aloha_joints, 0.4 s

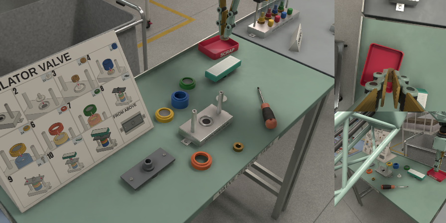R joints -4 62 53 1 66 94, 1061 69 99, -2 1 -100, -100 1 2, 10. Torso joints 156. Camera 379 1066 736, 53 -54 -66, -71 -70 0
[-0.064, 1.074, 0.933, 0.010, 1.150, 1.641, 0.06, 0.156]

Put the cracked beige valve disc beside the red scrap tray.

[0.012, 1.193, 0.704, 0.001, 1.245, 1.570, 0.00, 0.156]
